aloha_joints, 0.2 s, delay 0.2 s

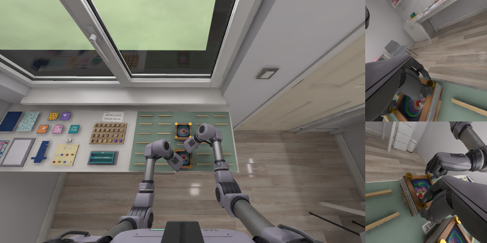R joints 8 -4 71 -153 103 55, 336 -54 76, -3 3 -100, -60 80 4, 6, tips 13 31 123, 22 60 125, 5 44 71, -11 40 63, -27 38 56. L joints -8 -8 89 -160 109 47, 236 45 76, -3 -3 -100, 72 70 -4, 6, tips 14 -32 124, 22 -62 125, 5 -44 64, -12 -43 57, -28 -40 52. Torso joints 776. Base. Head 0 69. Camera 216 0 924, 36 0 -93, 0 -100 0
[-0.143, -0.143, 1.552, -2.796, 1.896, 0.817, 0.07, 0.014, -0.032, 0.124, 0.022, -0.062, 0.125, 0.005, -0.044, 0.064, -0.012, -0.043, 0.057, -0.028, -0.040, 0.052, 0.132, -0.076, 1.243, -2.662, 1.791, 0.964, 0.06, 0.013, 0.031, 0.123, 0.022, 0.060, 0.125, 0.005, 0.044, 0.071, -0.011, 0.040, 0.063, -0.027, 0.038, 0.056, 0.776, 0.000, 0.000, 0.000, 0.002, 1.198]

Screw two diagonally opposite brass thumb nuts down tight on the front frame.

[-0.145, -0.142, 1.553, -2.796, 1.895, 0.818, 0.00, 0.017, -0.040, 0.122, 0.021, -0.054, 0.122, 0.005, -0.045, 0.063, -0.012, -0.043, 0.057, -0.027, -0.040, 0.052, -0.071, -0.013, 1.457, -2.460, 1.421, 1.465, 0.00, 0.018, 0.048, 0.118, 0.021, 0.043, 0.118, 0.005, 0.044, 0.066, -0.011, 0.041, 0.057, -0.027, 0.039, 0.053, 0.776, 0.000, 0.000, 0.000, -0.001, 1.198]
